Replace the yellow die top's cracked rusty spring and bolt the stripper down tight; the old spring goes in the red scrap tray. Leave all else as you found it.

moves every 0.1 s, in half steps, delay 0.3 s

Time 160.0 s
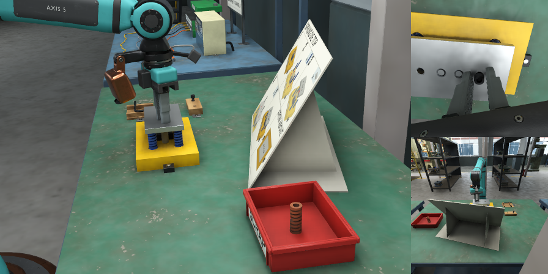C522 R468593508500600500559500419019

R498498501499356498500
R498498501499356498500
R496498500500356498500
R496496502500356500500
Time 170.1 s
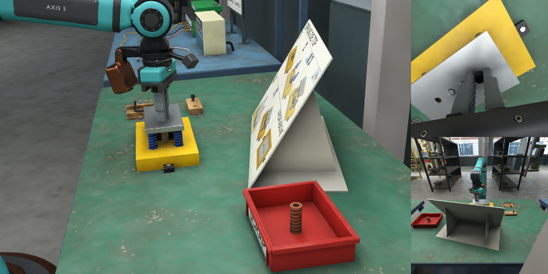C522 R469593508500600500459500409013

R497498500501644499500
R497498501501644498500
R497498501501644498500
R498498500500644500500
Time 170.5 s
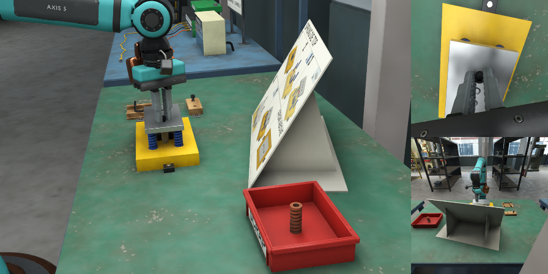C522 R468593508499600500405499468012

R498498500500644498500
R498498501499644498500
R500498500499644498500
R500498500499644498500
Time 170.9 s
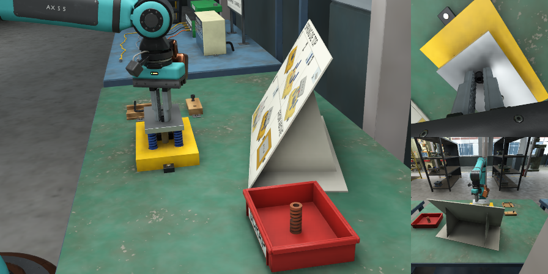C522 R468593508499600500413499549012

R500498500498644499500
R500498500498644499500
R500498500500644500500
R500498500500644500500
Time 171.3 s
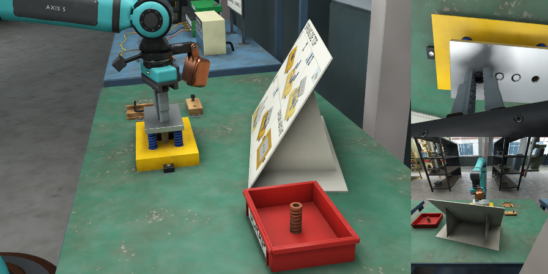C522 R468593508500600500477500597012

R500498500500644498500
R499498498497644499500
R499498498497644499500
R499498499500644500500
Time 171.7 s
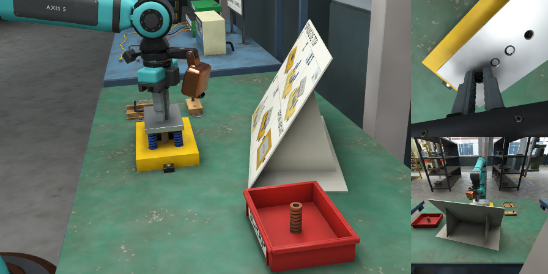C522 R468593508500600501557500582012

R499498497500644500500
R499498497500644500500
R498498498498644500500
R498498498498644500500
